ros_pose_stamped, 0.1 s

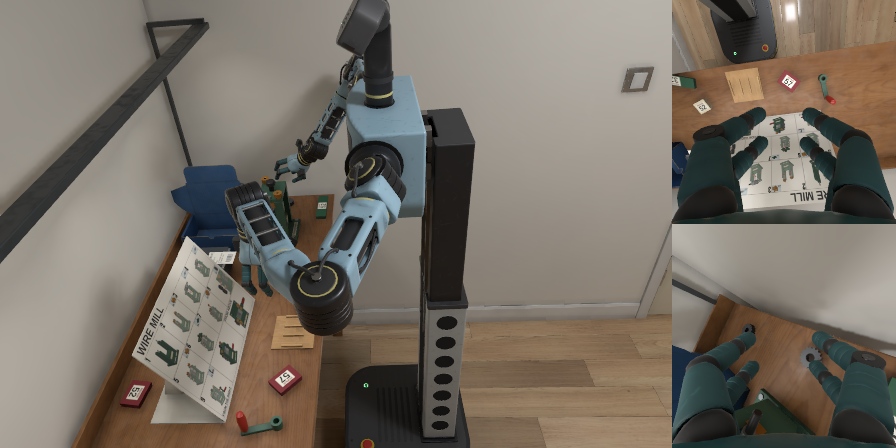R 400 -578 939, 62 -39 -67, -78 -41 -48, 58, tips 18 -37 131, 19 37 131, -19 37 131, -19 -37 131. L 330 235 1141, -1 0 -100, 16 99 0, 37, tips 19 27 131, 19 -26 131, -19 -26 131, -19 26 131. Base. Camera 83 1052 1897, 7 -80 -59, -100 -3 -8
right_pose: {position: {x: 0.3997, y: -0.5782, z: 0.9392}, orientation: {x: -0.736, y: 0.544, z: -0.403, w: 0.030}}
right_gripper: {position: 0.0578}
right_thumb: {thumb_x: 0.0181, thumb_y: -0.0369, thumb_z: 0.1314}
right_index: {index_x: 0.0186, index_y: 0.0371, index_z: 0.1309}
right_middle: {middle_x: -0.0186, middle_y: 0.0370, middle_z: 0.1313}
right_ring: {ring_x: -0.0186, ring_y: -0.0370, ring_z: 0.1312}
left_pose: {position: {x: 0.3297, y: 0.2352, z: 1.1411}, orientation: {x: -0.081, y: -0.997, z: -0.002, w: 0.003}}
left_gripper: {position: 0.0370}
left_thumb: {thumb_x: 0.0186, thumb_y: 0.0267, thumb_z: 0.1313}
left_index: {index_x: 0.0186, index_y: -0.0265, index_z: 0.1311}
left_middle: {middle_x: -0.0186, middle_y: -0.0263, middle_z: 0.1314}
left_ring: {ring_x: -0.0186, ring_y: 0.0264, ring_z: 0.1309}
base: {forward: 0.0000, left: 0.0000, turn_left: 0.000}

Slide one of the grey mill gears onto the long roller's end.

right_pose: {position: {x: 0.3999, y: -0.5777, z: 0.8982}, orientation: {x: -0.802, y: 0.384, z: -0.455, w: -0.053}}
right_gripper: {position: 0.0582}
right_thumb: {thumb_x: 0.0181, thumb_y: -0.0370, thumb_z: 0.1314}
right_index: {index_x: 0.0186, index_y: 0.0374, index_z: 0.1310}
right_middle: {middle_x: -0.0186, middle_y: 0.0373, middle_z: 0.1313}
right_ring: {ring_x: -0.0186, ring_y: -0.0373, ring_z: 0.1312}
left_pose: {position: {x: 0.3296, y: 0.2353, z: 1.1411}, orientation: {x: -0.081, y: -0.997, z: -0.001, w: 0.003}}
left_gripper: {position: 0.0373}
left_index: {index_x: 0.0186, index_y: -0.0261, index_z: 0.1308}
left_middle: {middle_x: -0.0186, middle_y: -0.0266, middle_z: 0.1315}
left_ring: {ring_x: -0.0186, ring_y: 0.0256, ring_z: 0.1314}
